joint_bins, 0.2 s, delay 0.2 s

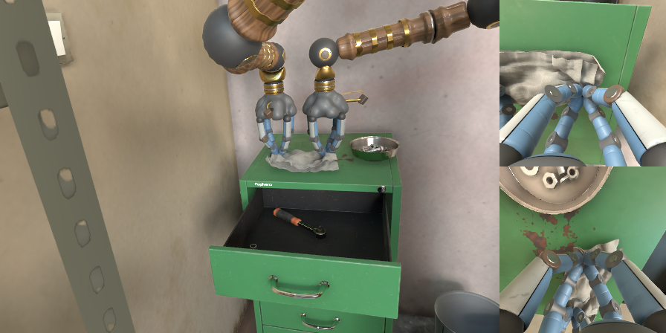R joints 18 62 -92 76 63 -81 -46, 702 13 900, 0 0 -100, -30 95 0, 6, tips 0 -12 179, 12 1 179, -1 14 179, -14 1 179. L joints 25 61 -86 65 62 -81 -42, 791 130 900, 0 -1 -100, -13 99 0, 3, tips 0 12 180, 13 0 180, 0 -11 180, -13 0 180. Torso joints 503. Camera -195 620 1297, 86 -34 -38, -40 -91 -10

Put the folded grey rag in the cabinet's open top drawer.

131 134 129 140 131 122 136 0 128 128 128 128 128 128 128 128 128 128 128 128 132 134 127 139 132 121 131 0 128 128 128 128 128 128 128 128 128 128 128 128 129
